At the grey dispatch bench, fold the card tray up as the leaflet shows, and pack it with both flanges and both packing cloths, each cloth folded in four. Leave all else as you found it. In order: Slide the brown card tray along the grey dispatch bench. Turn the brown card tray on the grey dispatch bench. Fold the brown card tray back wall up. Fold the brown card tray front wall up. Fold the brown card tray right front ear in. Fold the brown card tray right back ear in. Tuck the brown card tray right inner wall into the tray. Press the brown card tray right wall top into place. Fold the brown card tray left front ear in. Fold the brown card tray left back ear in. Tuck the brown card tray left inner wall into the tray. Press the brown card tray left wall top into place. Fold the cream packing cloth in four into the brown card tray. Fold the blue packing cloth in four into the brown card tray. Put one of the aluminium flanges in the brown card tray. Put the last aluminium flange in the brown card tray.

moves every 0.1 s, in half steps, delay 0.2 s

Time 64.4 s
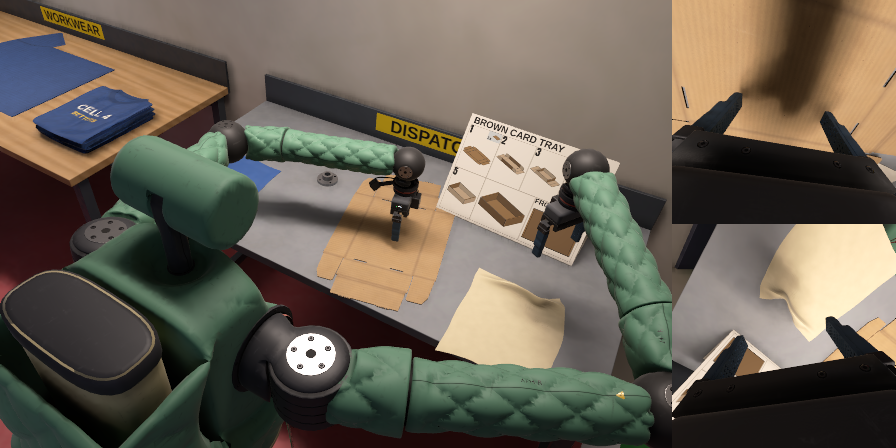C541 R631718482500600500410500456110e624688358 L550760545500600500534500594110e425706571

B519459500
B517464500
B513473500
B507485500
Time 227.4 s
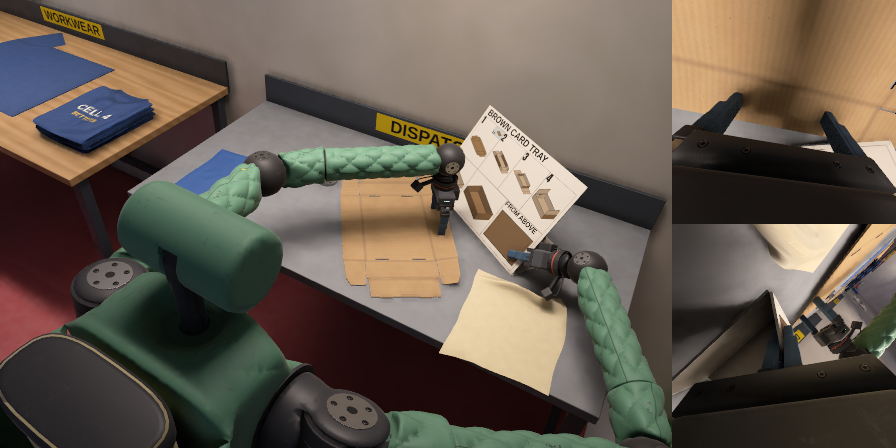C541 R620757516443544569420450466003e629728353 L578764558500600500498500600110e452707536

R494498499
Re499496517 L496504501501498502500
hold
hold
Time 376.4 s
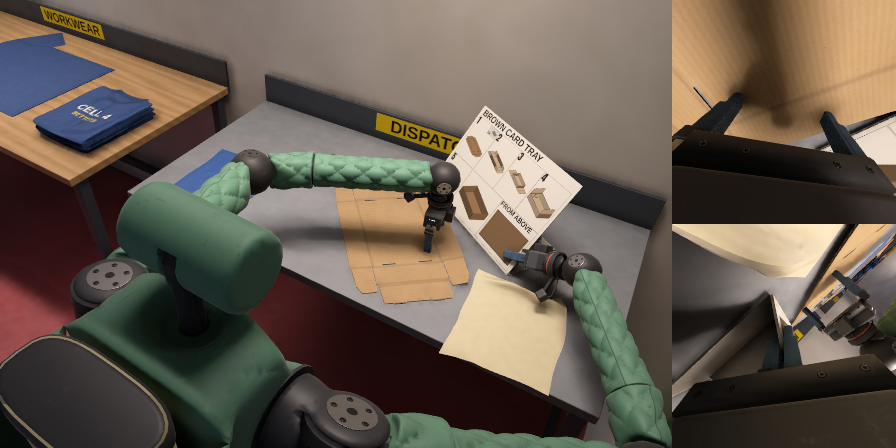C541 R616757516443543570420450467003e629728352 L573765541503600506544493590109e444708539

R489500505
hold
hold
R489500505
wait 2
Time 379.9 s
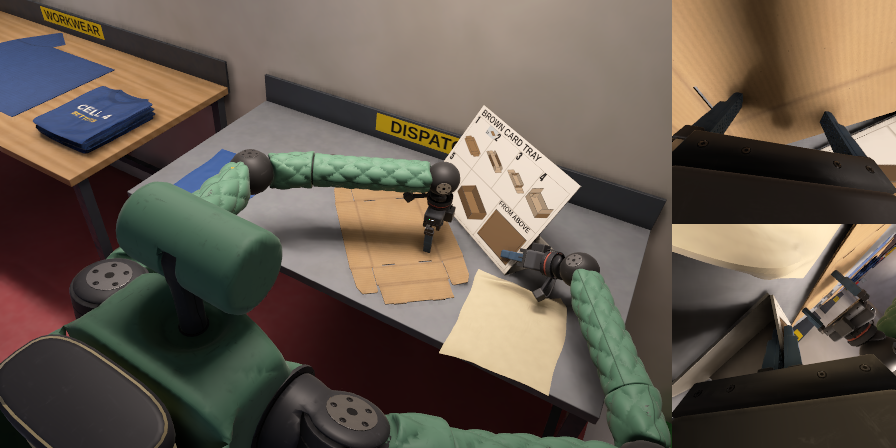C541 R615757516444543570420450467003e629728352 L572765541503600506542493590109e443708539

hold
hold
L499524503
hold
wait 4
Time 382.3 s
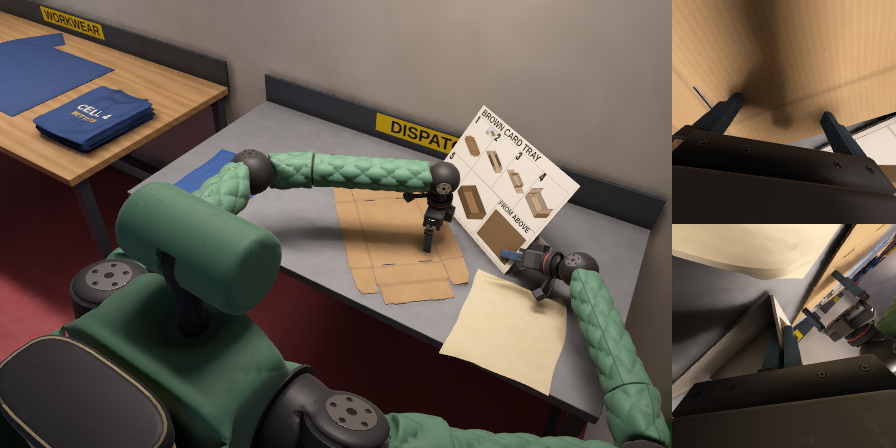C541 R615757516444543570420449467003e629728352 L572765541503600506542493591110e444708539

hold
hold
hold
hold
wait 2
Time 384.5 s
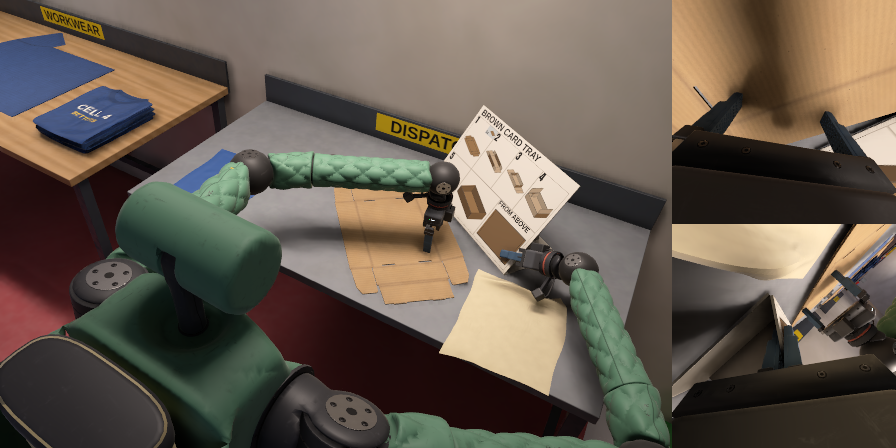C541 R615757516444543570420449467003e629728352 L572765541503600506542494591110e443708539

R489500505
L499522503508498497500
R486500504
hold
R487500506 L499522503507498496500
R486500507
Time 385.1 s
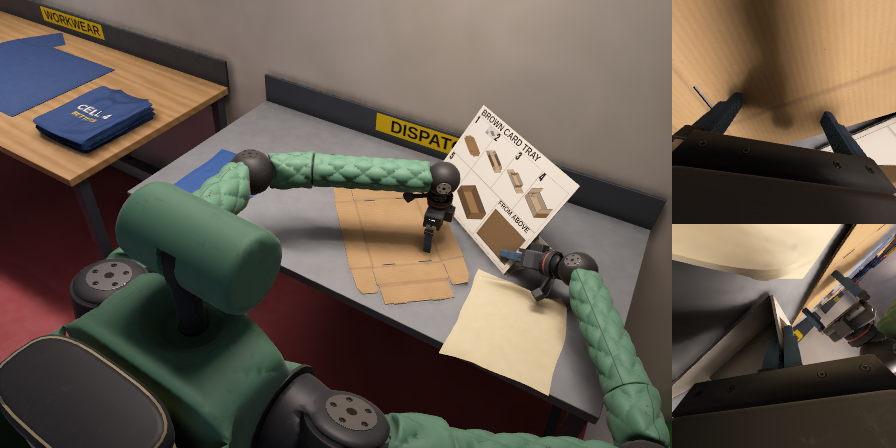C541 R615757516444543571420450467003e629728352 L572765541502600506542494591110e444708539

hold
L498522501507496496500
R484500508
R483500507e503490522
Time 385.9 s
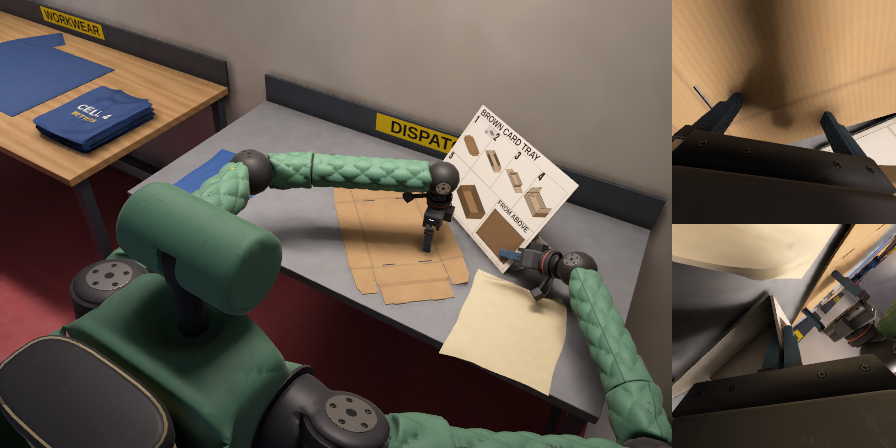C541 R614757516444543570420450467003e629726352 L572765541503600506541493591110e443708539

hold
hold
hold
hold
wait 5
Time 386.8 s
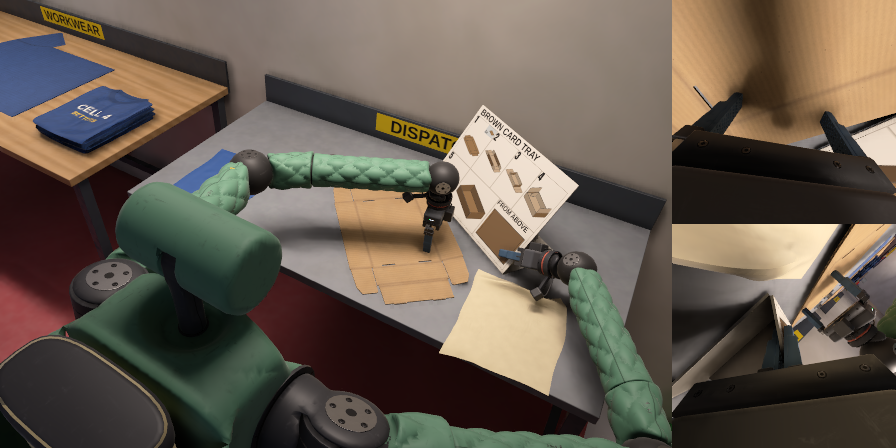C541 R614757517444543570420450467003e629726353 L572765541503600506541493591110e443708539

hold
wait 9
R484500506 L499522503508498497500
hold
R483500507 L499522503507496496500
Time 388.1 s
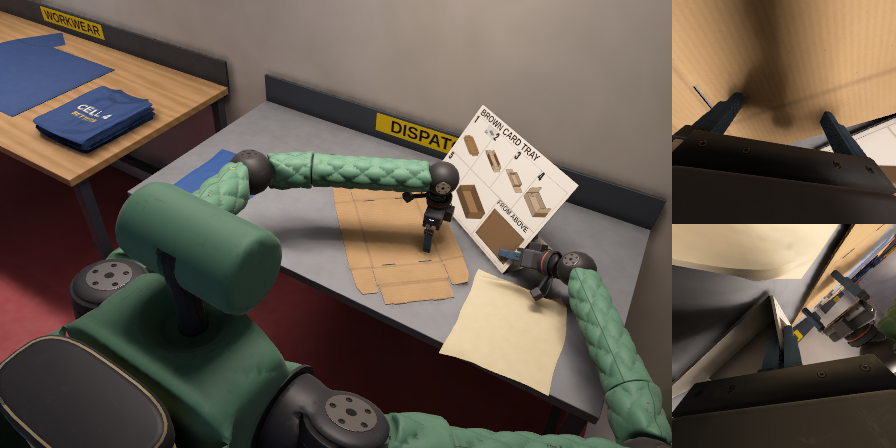C541 R614757517444543570420450467003e629726353 L572765541503600506540493591110e443708539

hold
hold
R483502507
hold
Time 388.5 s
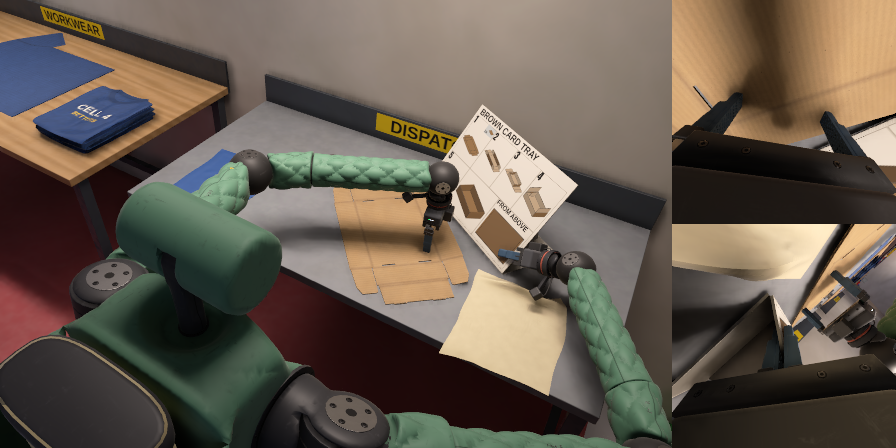C541 R613757517444543571420450467003e629726353 L572765541503600506540493591110e443708539

R481502508 L499524503506496498500
hold
R482502509 L498524501507494496500
hold
R481502508
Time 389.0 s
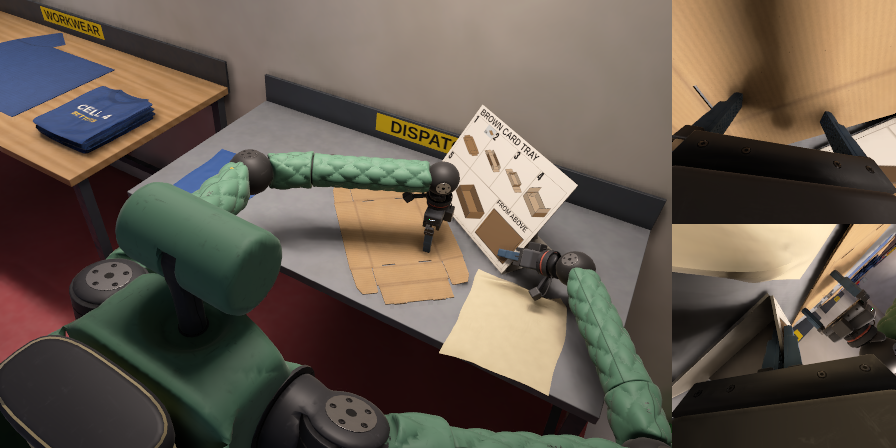C541 R613757517444543571420450468003e629726353 L571765541502600506540493592110e443708539

L501524502
R483502507
hold
hold
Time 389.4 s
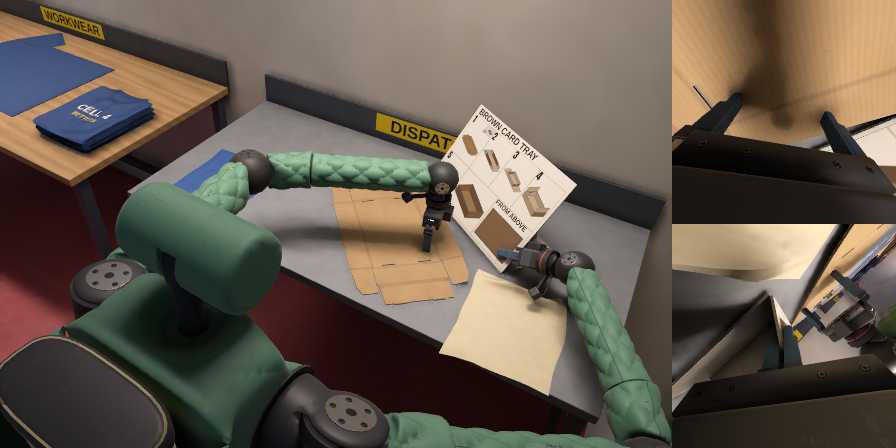C541 R613757517444543571420450467003e629727353 L571765541503600506539493592110e443708540

hold
hold
hold
hold
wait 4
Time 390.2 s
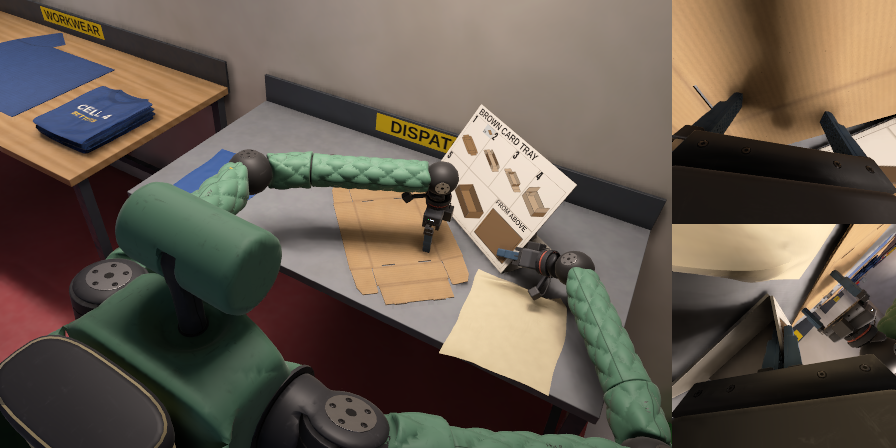C541 R613757517444543570420450467003e629727353 L571765541502600506539493592110e443708540

hold
hold
hold
hold
hold
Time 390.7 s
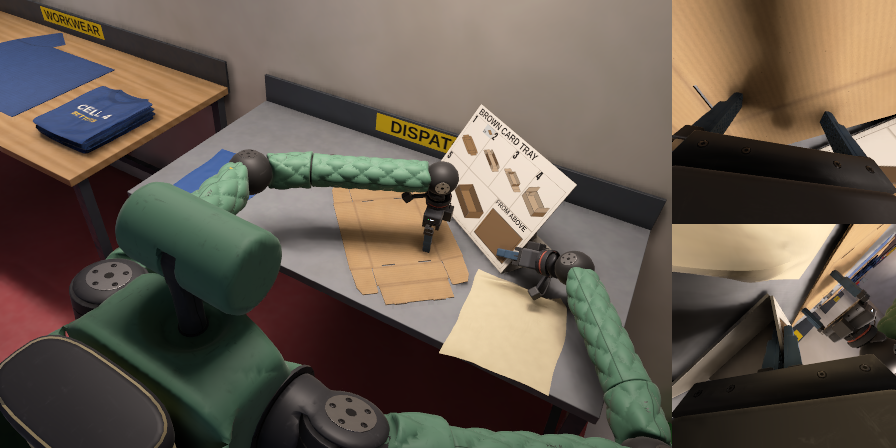C541 R613757517444543571420449467003e629727353 L571765541502600506539493592110e443708540

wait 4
R483502507
hold
R481500508 L501524502505496497500
hold
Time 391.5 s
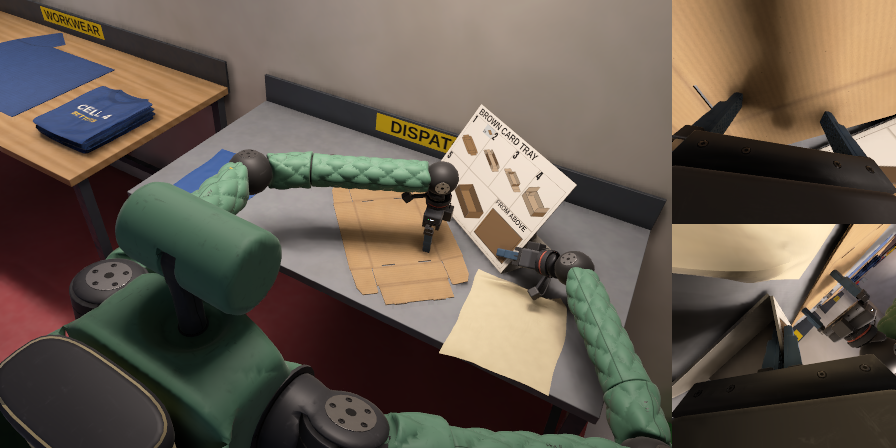C541 R613757517444543571420449467003e629727353 L571765541502600506538493592110e443708540

R481502508
hold
R481502508
R479502509 L501524502505494497500
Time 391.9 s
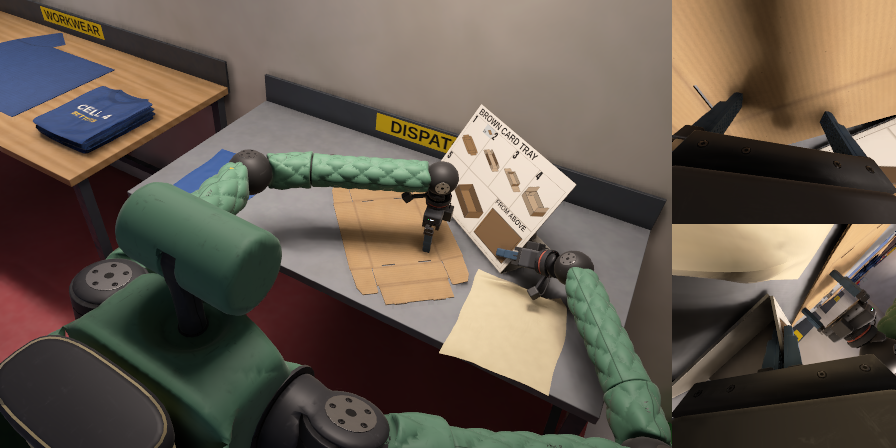C541 R612756517444543571420449468003e629727353 L571765541502600506538493592110e443708540

hold
hold
R479504509 L501524502
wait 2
R481502511
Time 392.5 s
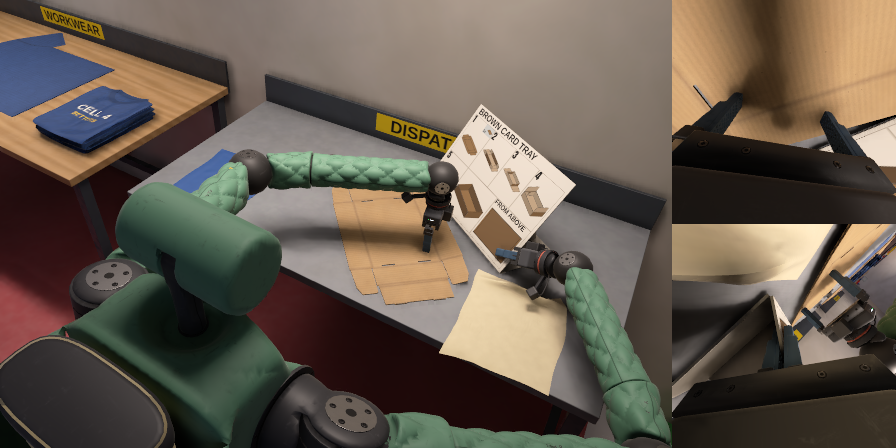C541 R612757517444543571420449468003e629727353 L571765541502600507538493592110e443708540

hold
hold
hold
L503524501505496497500
hold
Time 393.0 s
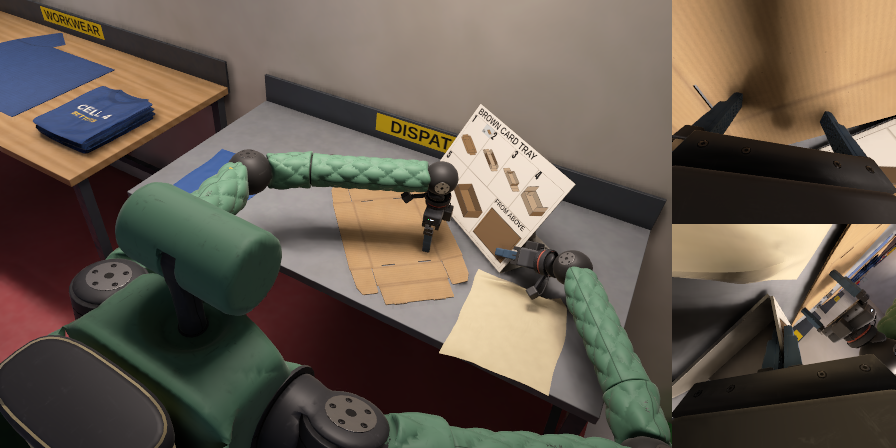C541 R612756518444543571420449468003e629727353 L571765541502600507537493593110e442708540

hold
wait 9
R486502507 L502520499
R487502506 L502516499503496498500
R489502505 L502512499501496497500
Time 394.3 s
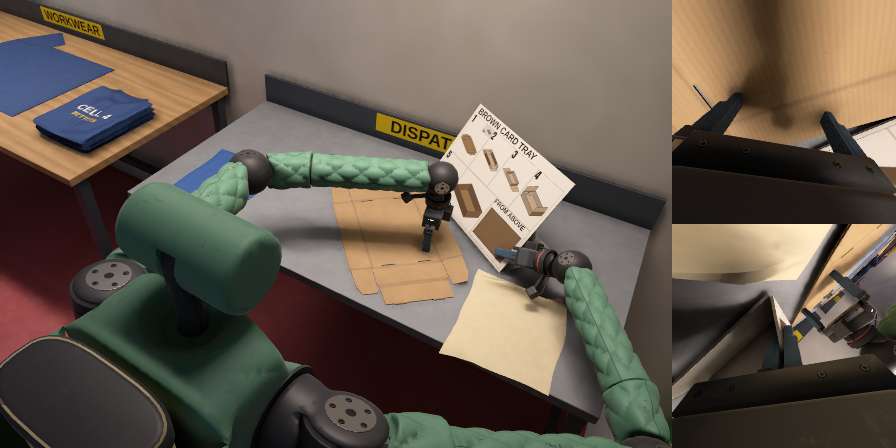C541 R611757518444543571420450468003e629727353 L571765541502600507537493593110e443708540

R492500503 L502508499501496497500
L501504497499496498500
R493498500 L501502497497496499500
R494498499 L498498497e514500496
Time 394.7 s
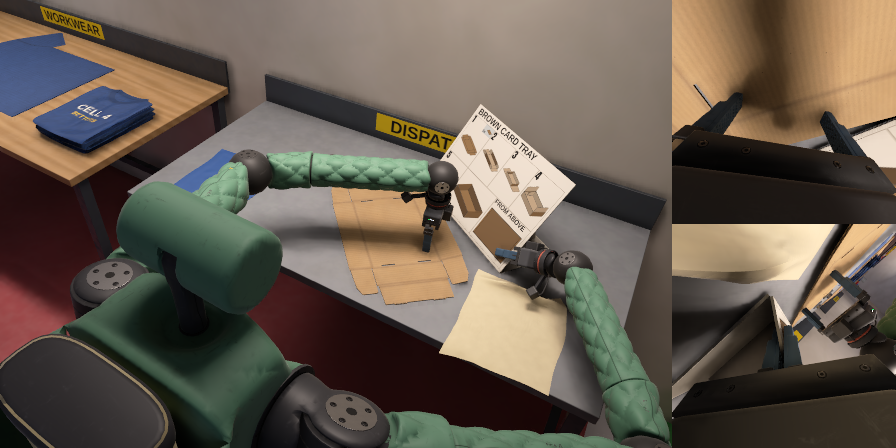C541 R612757518444543570420449467003e629727353 L571765541502600506536494593110e442709540

R499498498 L498494497497498499500
hold
hold
hold
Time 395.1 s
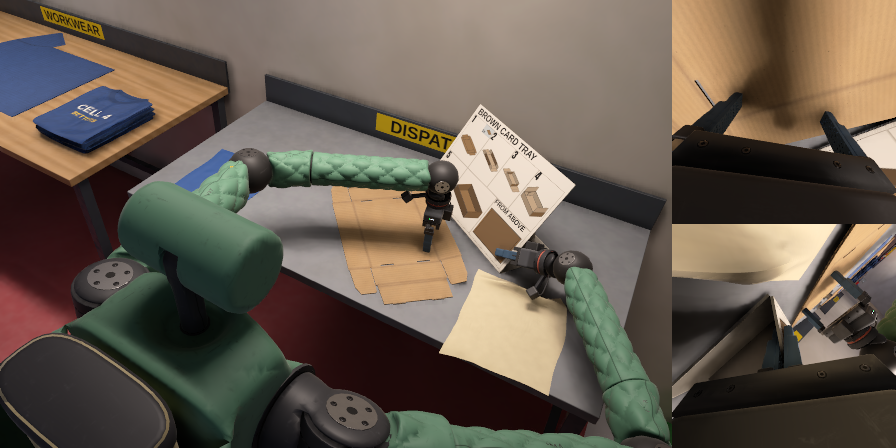C541 R612757518443543570420449467003e629727353 L571765541502600504535495594110e442707540

hold
hold
hold
L501498480
L506498458
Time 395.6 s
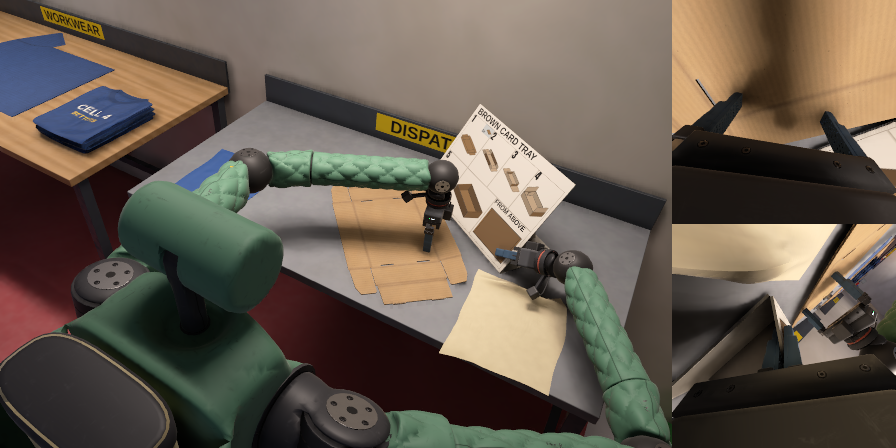C541 R612757518443543570420450467003e629727353 L571764541502600504535496594110e442707540

L509498434
L512498420
L512498420
L509496424
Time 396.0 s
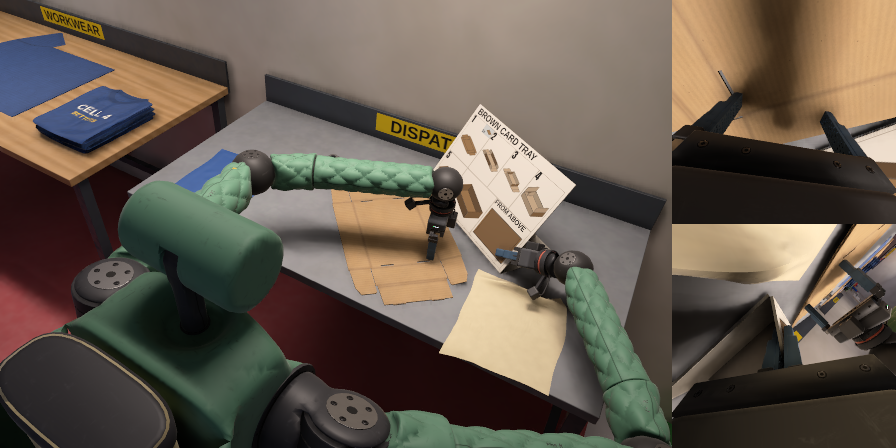C541 R612757517443543570420449467003e629727353 L572765531502600504535495594110e444708539

L508496432
L506498441e532506486
L505498453
L503498464
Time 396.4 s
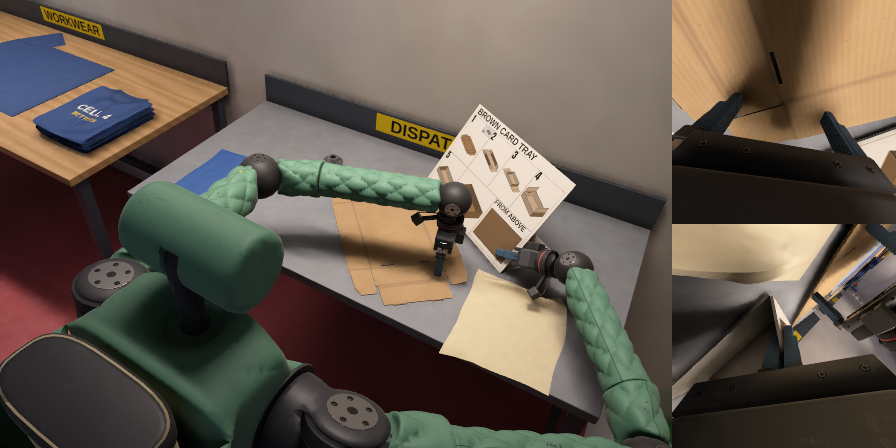C541 R612757517443543570421449466003e629727353 L575764516502600504535495594110e449710537

L501500476
L499500488
L499502496
L497504499
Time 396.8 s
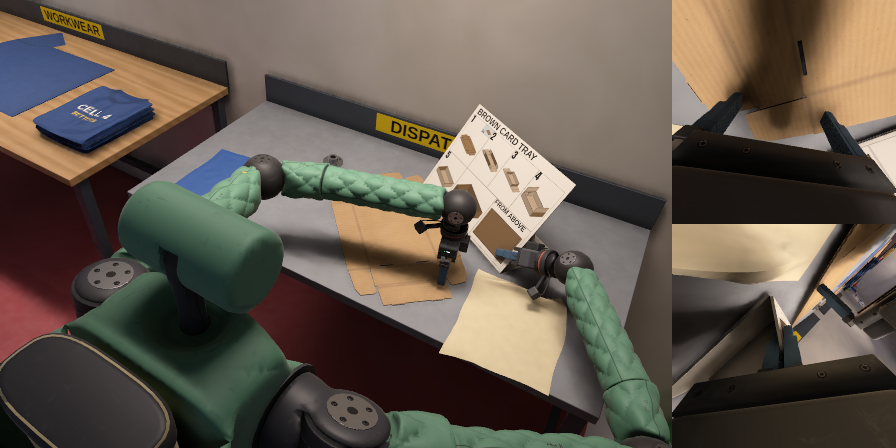C541 R612757517443543570421449466003e629727353 L576764509502600505535495594110e451709536

L497508499500500500500
L496510501502500499500
L496514501503500501500
L497518502503500501500
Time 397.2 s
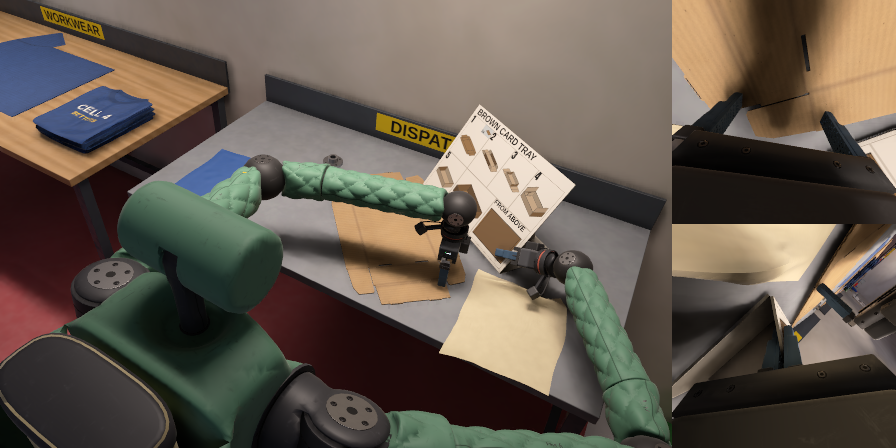C541 R612757518443544570421449467003e629727353 L576765509503600506535493594110e452710536

L497522502503500501500
L498526504504500499500
L496530505506500498500
L496532505
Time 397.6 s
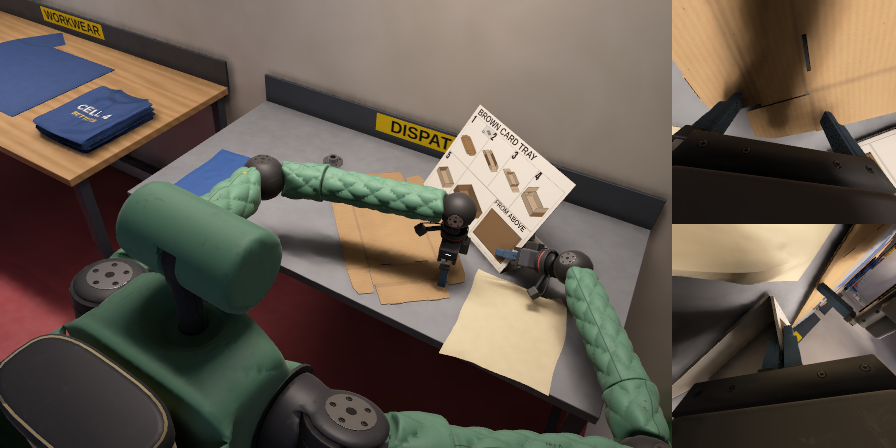C541 R612757517443543570421449467003e629727353 L576765509503600507535492593110e452710536

hold
hold
hold
hold
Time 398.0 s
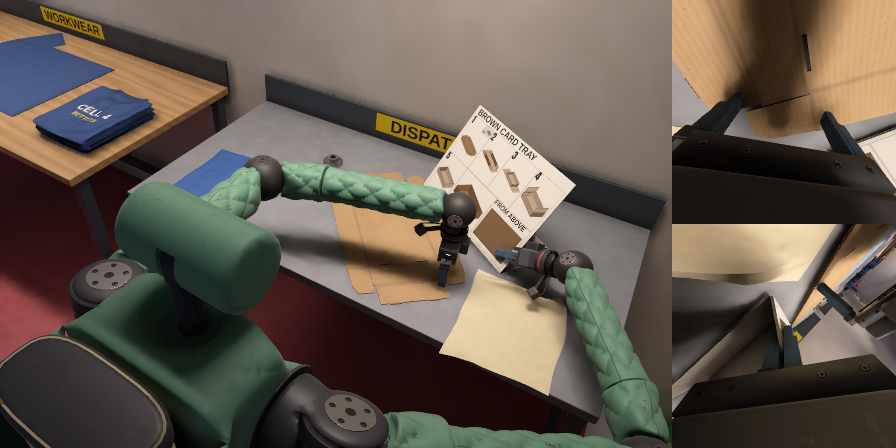C541 R612757517443544570420449467003e629727353 L576765509503600506535493593109e452710536

hold
hold
hold
hold
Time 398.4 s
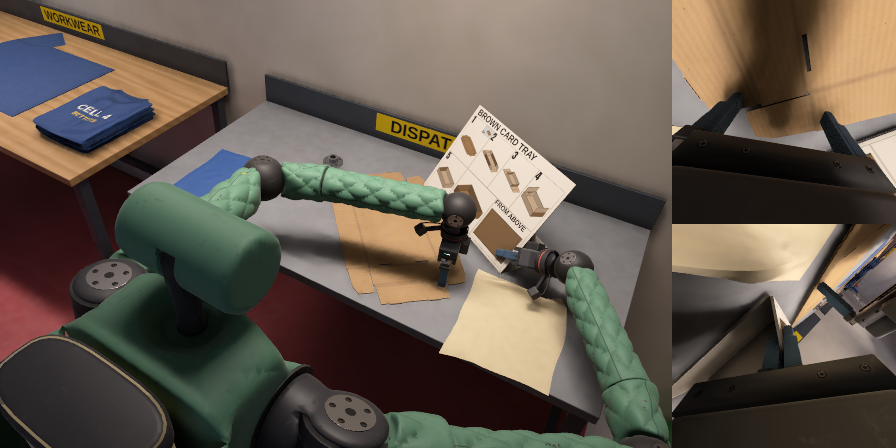C541 R612757518443544570421449467003e629727354 L576765509503600506535493594110e452710536

hold
hold
hold
hold
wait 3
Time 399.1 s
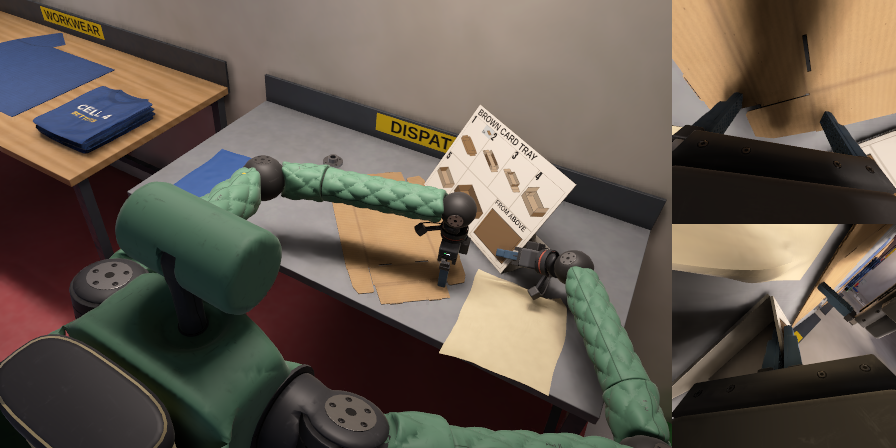C541 R612757517443544570420449467003e629727354 L576765509503600506535494593110e452710536

hold
R493496500
hold
R493496500
R490496499
